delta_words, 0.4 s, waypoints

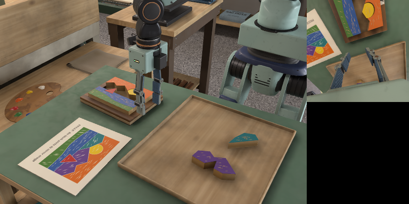R -14 520 769, 0 100 -1, 63 1 78, 59. Base. Camera 601, 0 56 83, 100 0 0

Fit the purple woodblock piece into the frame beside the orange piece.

R right 107 down 1 near 122 cw 2
